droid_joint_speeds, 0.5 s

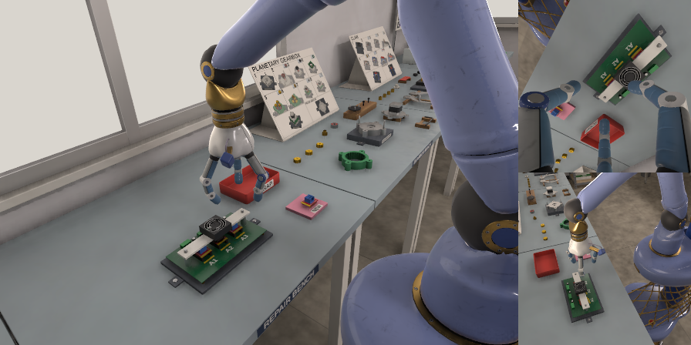R joints -14 20 -9 104 4 56 -8, 494 48 148, -1 0 -100, 98 20 -1, 78, tips 0 -48 147, 41 23 146, -41 23 146. Torso joints 489. Base. Camera 52 446 515, 60 -64 -49, -75 -66 -7

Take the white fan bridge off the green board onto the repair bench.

[-0.14, 0.30, -0.02, -0.26, 0.05, -0.04, 0.45, 0.45, 0.000, 0.000, 0.000, 0.000, 0.000, 0.000, 0.000, 0.000, 0.000, 0.000, 0.000, 0.000, 0.000]
